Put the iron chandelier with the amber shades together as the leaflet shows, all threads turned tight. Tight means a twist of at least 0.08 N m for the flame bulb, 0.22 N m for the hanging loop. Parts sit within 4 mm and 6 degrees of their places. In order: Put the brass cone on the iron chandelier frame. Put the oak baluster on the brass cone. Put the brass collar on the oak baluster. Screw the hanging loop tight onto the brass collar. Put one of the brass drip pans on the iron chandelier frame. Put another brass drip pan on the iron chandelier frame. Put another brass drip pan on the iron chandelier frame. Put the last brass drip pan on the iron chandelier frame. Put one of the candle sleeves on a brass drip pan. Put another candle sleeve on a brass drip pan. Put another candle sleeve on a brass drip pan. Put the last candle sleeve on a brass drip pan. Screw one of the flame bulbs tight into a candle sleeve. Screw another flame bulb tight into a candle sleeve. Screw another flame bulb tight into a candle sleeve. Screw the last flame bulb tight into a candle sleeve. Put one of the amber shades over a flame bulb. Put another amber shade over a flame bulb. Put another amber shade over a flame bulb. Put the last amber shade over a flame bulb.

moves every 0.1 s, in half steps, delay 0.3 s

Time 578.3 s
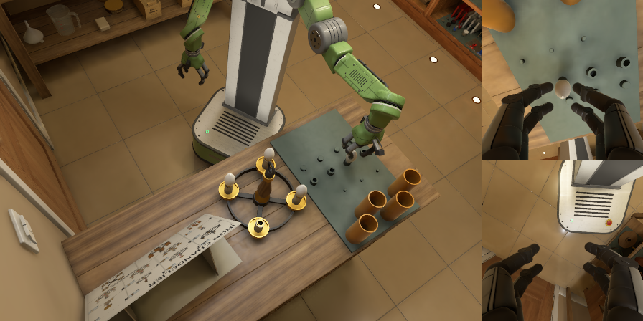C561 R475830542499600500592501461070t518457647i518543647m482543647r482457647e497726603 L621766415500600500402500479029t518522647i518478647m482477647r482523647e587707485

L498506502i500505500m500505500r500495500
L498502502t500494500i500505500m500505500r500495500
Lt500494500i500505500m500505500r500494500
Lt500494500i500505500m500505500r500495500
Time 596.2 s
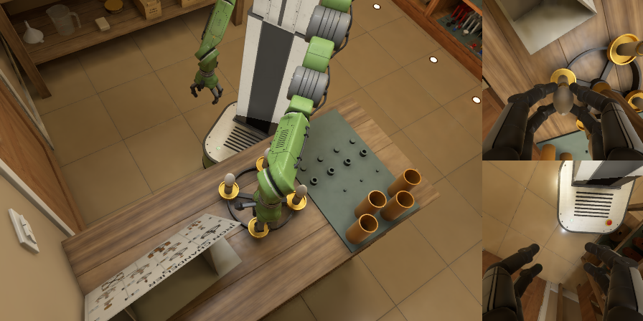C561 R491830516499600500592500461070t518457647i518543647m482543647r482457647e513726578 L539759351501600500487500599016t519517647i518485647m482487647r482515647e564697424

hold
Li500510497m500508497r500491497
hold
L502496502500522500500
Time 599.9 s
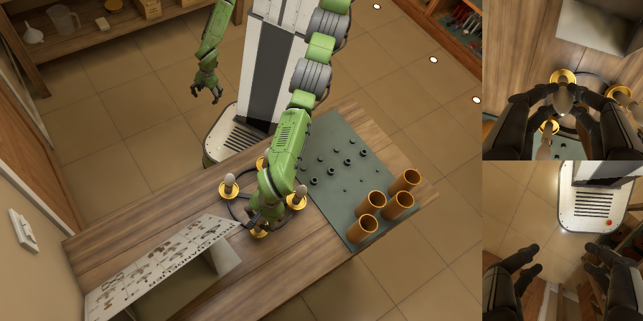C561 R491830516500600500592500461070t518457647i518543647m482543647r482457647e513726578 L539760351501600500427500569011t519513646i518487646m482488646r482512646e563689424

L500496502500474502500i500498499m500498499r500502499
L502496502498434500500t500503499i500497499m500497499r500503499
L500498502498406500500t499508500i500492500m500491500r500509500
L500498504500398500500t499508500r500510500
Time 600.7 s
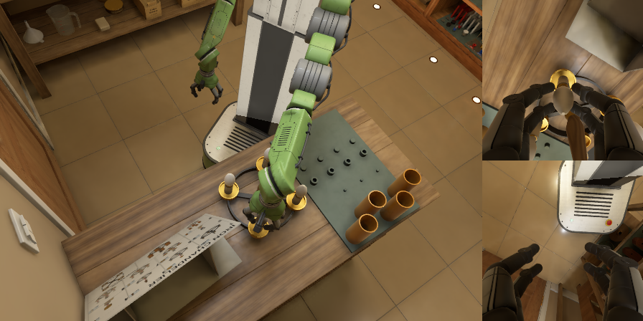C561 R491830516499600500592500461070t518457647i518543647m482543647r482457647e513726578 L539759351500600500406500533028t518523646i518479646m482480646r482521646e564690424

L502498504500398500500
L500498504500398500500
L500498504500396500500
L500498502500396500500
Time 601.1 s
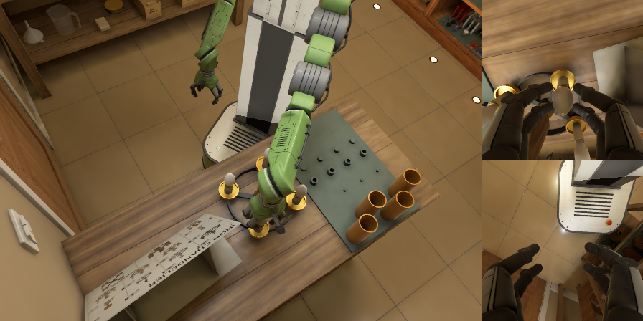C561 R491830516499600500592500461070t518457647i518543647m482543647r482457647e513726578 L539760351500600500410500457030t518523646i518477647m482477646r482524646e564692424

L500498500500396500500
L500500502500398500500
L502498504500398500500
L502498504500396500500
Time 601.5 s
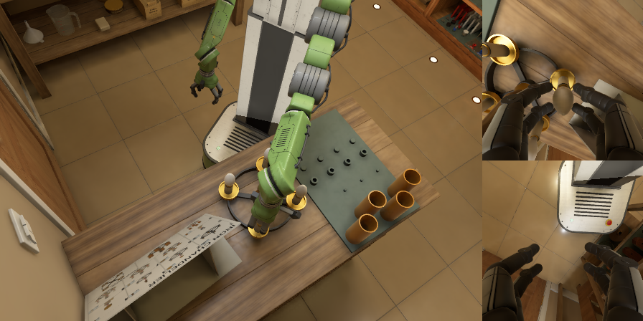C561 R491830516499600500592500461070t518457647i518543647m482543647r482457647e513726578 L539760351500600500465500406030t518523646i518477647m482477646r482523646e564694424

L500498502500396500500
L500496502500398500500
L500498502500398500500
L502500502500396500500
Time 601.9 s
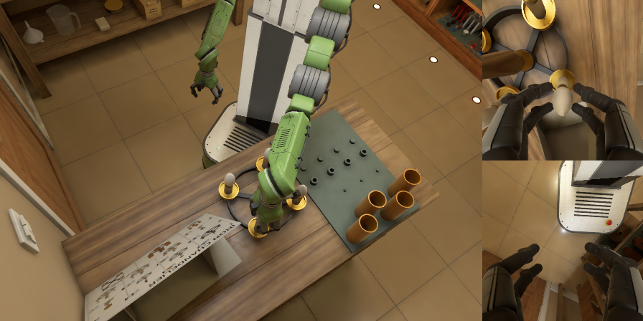C561 R491830516499600500592500461070t518457647i518543647m482543647r482457647e513726578 L539760351500600500541500409030t518523646i518477647m482477646r482523646e564695424

L500498502500396500500
L500498502500396500500
L500498504500396500500
L502498504500396500500
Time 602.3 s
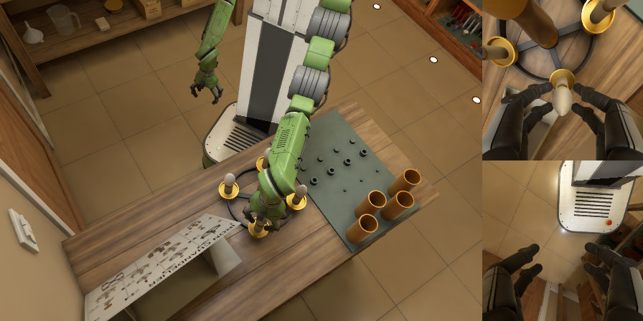C561 R491830516499600500592500461070t518457647i518543647m482543647r482457647e513726578 L539760351500600500593500462030t518523646i518477647m482477646r482523646e564696424

L502498504500398500500
L500498502500398500500
L500498502500398500500
L500498502500396500500
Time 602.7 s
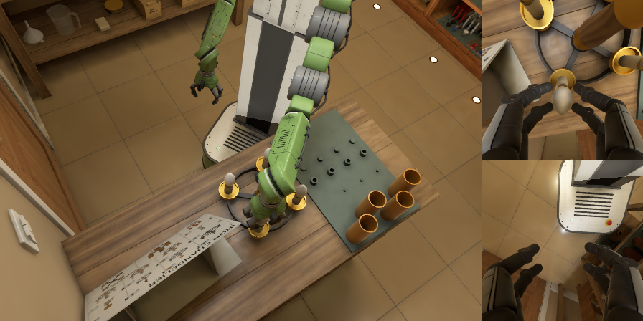C561 R491830516499600500592500461070t518457647i518543647m482543647r482457647e513726578 L539760351500600500592500538030t518523646i518477647m482477646r482523646e564697424

L502498502500396500500t500496500i500505500m500505500r500496500
L500498502498398500500
L500498502498420500500t500496500i500505500m500505500r500496500
L500498504500460500500t500496500i500505500m500505500r500496500
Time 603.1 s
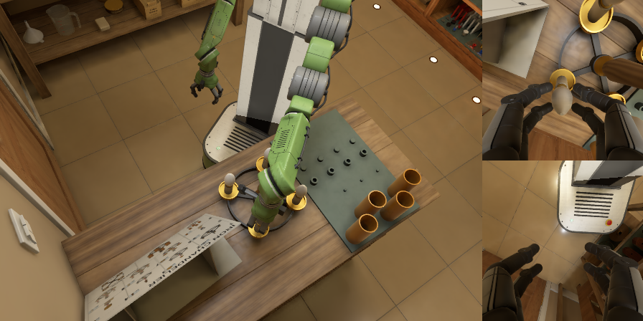C561 R491830516499600500592500461070t518457647i518543647m482543647r482457647e513726578 L539760351500600500539500592030t518523646i518477647m482477646r482523646e564697424

Lt500496500i500505500m500505500r500496500
Lt500496500i500505500m500505500r500496500
Lt500496500i500501500m500505500r500496500
Lt500501500m500500499r500496500
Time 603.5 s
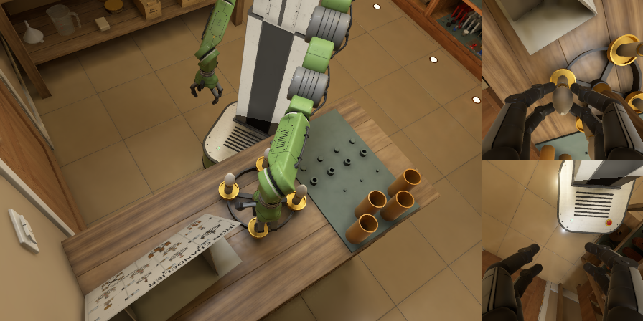C561 R491830516499600500592500461070t518457647i518543647m482543647r482457647e513726578 L539760351500600500485500599020t518518646i518482647m482483647r482518646e564698425

Lm500499500r500496501
L502498502500524500500t500497499i500505498m500504498r500498499
L502498502500564500500t500493498i500510497m500510497r500493497
L500500502500592500500t500490497i500515495m500515495r500489495
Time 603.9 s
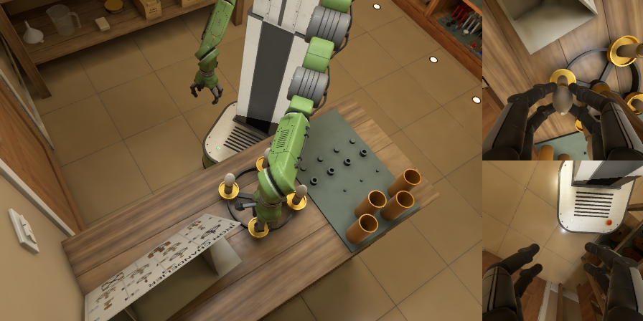C561 R491830516499600500592500461070t518457647i518543647m482543647r482457647e513726578 L539760351500600500485500599017t518516647i518484647m482485647r482514647e564698425

L500498502500602500500t500492497i500513495m500511496r500490496
L500498504500604500500t500492497i500513495m500510496r500490496
L500498504500604500500t500491496i500514494m500511495r500489495
L500498504500604500500t500490496i500515494m500512495
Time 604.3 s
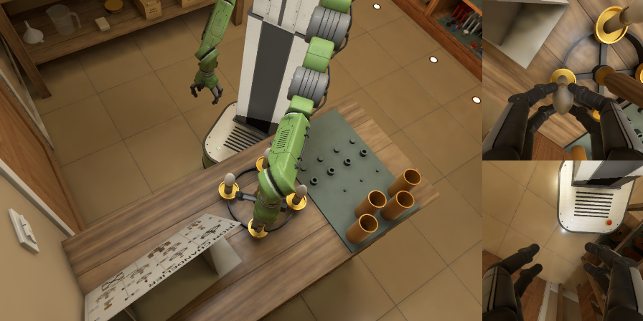C561 R491830516499600500592500461070t518457647i518543647m482543647r482457647e513726578 L539760351500600500534500594013t519515646i518486647m482489646r482512646e564697424

L502498504500604500500
L502498504500602500500
L502498504500602500500
L502498504500604500500
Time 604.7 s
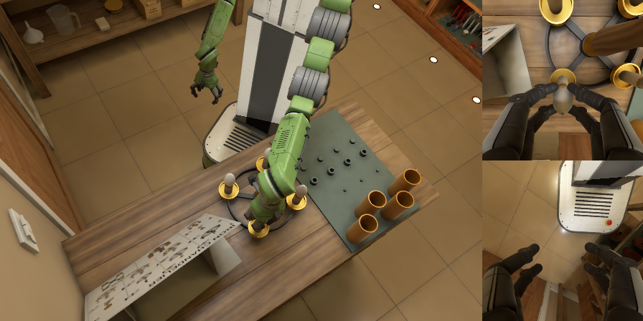C561 R491830516499600500592500461070t518457647i518543647m482543647r482457647e513726578 L539760351500600500590500543012t519514646i518486647m482489646r482511645e564697424

L502498504500604500500
L502498504500604500500
L502498504500602500500
L504498504498602500500
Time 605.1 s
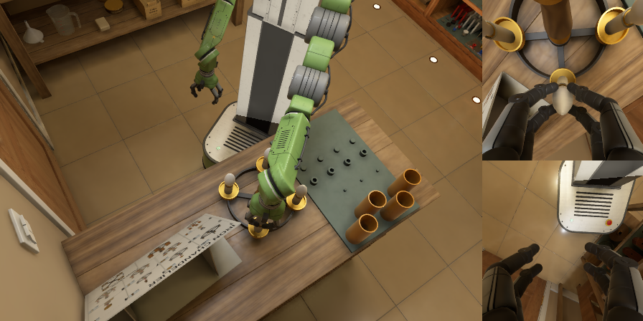C561 R491830516500600500592500461070t518457647i518543647m482543647r482457647e513726578 L539760351500600501597500477012t519514646i518486647m482489646r482511645e564696424

L504498504498604500500
L504498504500604498500
L504498504500604498500
L504498502500602500500
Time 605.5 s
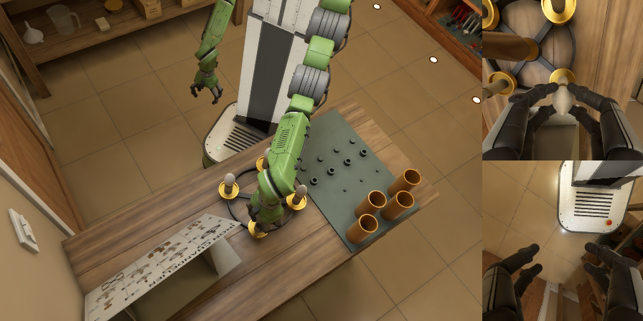C561 R491830516500600500592500461070t518457647i518543647m482543647r482457647e513726578 L539760351500600501554501416012t519514646i518486647m482489646r482511645e564695424

L504498502500602500500t499491496i501515493m501511495r501490496
L504498502500604500500
L504498502500604500500
L504496500498604502500
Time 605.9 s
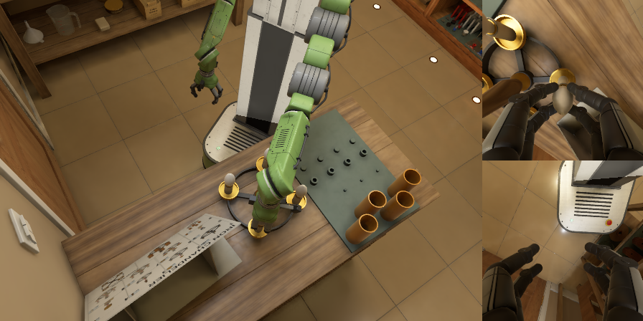C561 R491830516500600500592500461070t518457647i518543647m482543647r482457647e513726578 L539760351501600501471501404012t519514646i518486647m482490646r482511645e563693424

L504496500498604502500e502500502
L502496500500602500500t499490496i501515494m501511496r501491497
L502496500500602500500
L502496500500604500500
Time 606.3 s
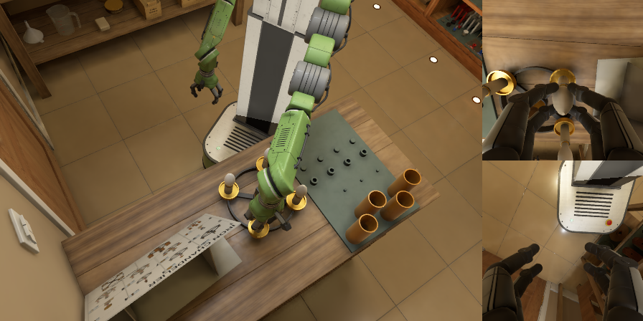C561 R491830516500600500592500461070t518457647i518543647m482543647r482457647e513726578 L539760352500600500417500444012t519514646i518486646m482490646r482512645e564692424

L502498500498604500500
L500498502498604500500i501515494m501511495r501490496
L500498502500604500500
L500498502500580500500t500495498i501508497m501505498r501495498
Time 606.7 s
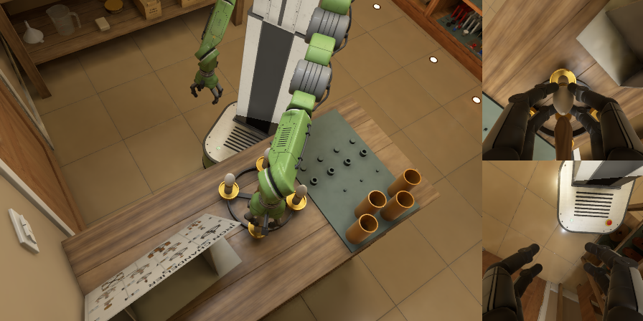C561 R491830516499600500592500461070t518457647i518543647m482543647r482457647e513726578 L539760351500600500402500517012t519514646i518486646m482490646r482512646e564691424

L500496502500542500500t500501500i500501500m500501500r500501500
Li500499500m500499500
L500498502500500500500t500501500i500499500m500498500r500502500
L500498502500474502500t500502500i500498500m500498500r500502500
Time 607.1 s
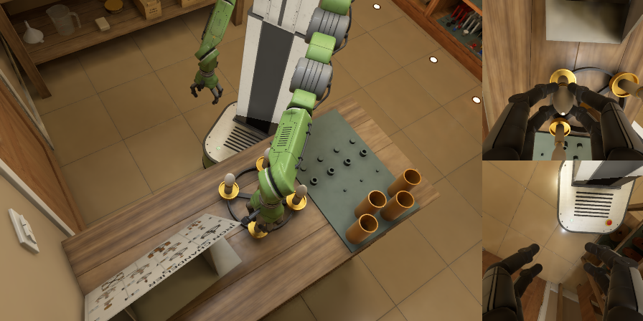C561 R491830516499600500592500461070t518457647i518543647m482543647r482457647e513726578 L539760351500600500439500580013t519515646i518486646m482490646r482512646e564689424

L500498502500434502500t500503500i500498500m500497500r500503500
L500498502500406500500t499508500i500492499m500489500r500510500
L500498502500396498500t499506500m500488500r500510500
L500498502500396500500t500503500i500495500m500491500
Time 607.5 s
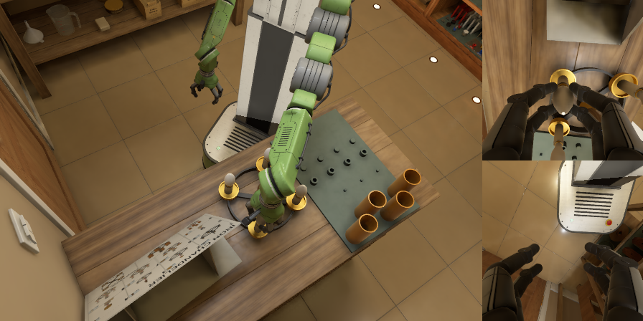C561 R491830516499600500592500461070t518457647i518543647m482543647r482457647e513726578 L539760351499600500431500572018t519518646i518484647m482487646r482515646e564689424

L500500504500396500500m500497500r500502500
L502500504500398500500t500499500
L500498502500398500500
L502498504500396500500
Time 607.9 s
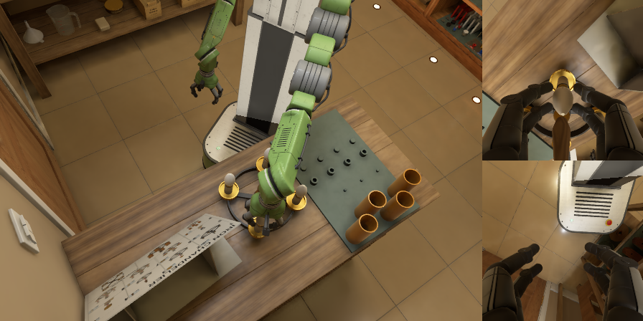C561 R491830516500600500592500461070t518457647i518543647m482543647r482457647e513726578 L539760351500600500401500514030t518524646i518477646m482477646r482524646e564691424

L500498502500396500500
L500498502500396500500
L500498502500398498500
L500498502500396498500
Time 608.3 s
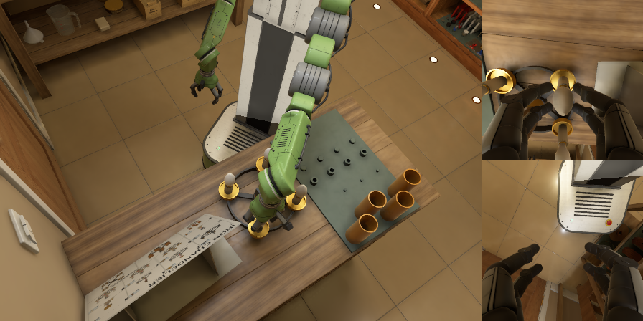C561 R491830516499600500592500461070t518457647i518543647m482543647r482457647e513726578 L539760351500600500426500433030t518523646i518477647m482476646r482523646e564693424

L500498504500396500500
L502498504500396500500
L502498502500398500500
L500498502500398500500
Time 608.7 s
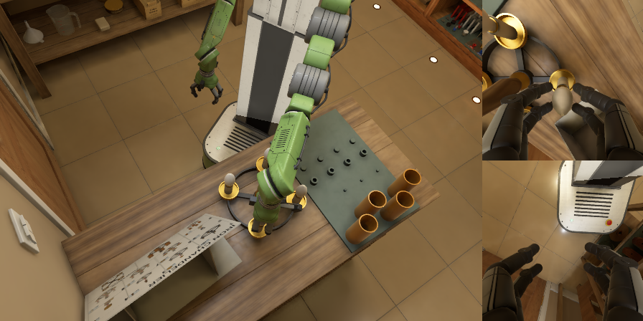C561 R491830516499600500592500461070t518457647i518543647m482543647r482457647e513726578 L539760351501600500484500401030t518523646i518477647m482476646r482523646e564694424

L500498502500396500500
L500498502500396500500
L502498502500398500500
L502498504500398500500
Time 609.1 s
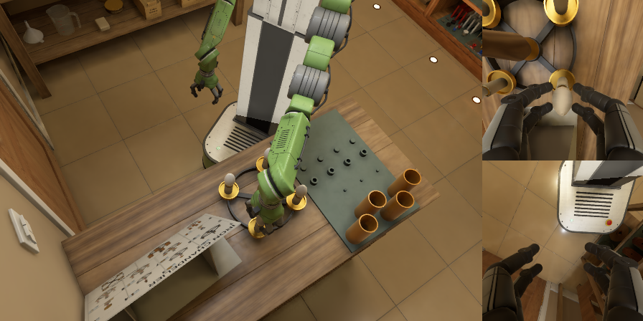C561 R491830516499600500592500461070t518457647i518543647m482543647r482457647e513726578 L539760351500600501565500424030t518523646i518477647m482476646r482523646e564695424

L500498502500398500500
L500498502500396500500
L500498502500396500500
L502498504500396500500
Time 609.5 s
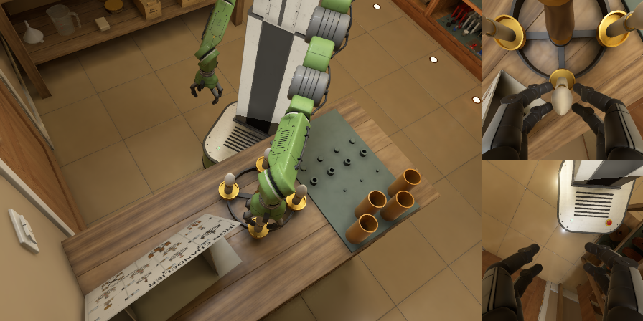C561 R491830516500600500592500461070t518457647i518543647m482543647r482457647e513726578 L539760351500600501598500481030t518523646i518477647m482476646r482523646e564696424

L500498502500396500500
L500498502500398500500
L500498502500398500500
L502498504498396500500t500495500i500505500m500504500r500496500
